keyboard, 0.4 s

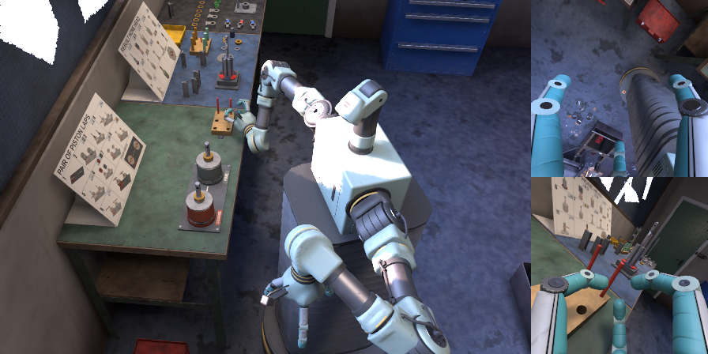R -103 1304 1604, -43 1 91, 91 0 43, 35, tips 0 -25 133, 22 13 133, -22 12 133. L 98 1005 525, 0 100 0, -87 0 49, 142, tips 0 82 147, 71 -41 147, -71 -41 147. Base. Camera 1390, 1 73 68, 100 -2 0

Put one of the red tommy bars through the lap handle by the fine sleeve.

R> a11 r3 w22
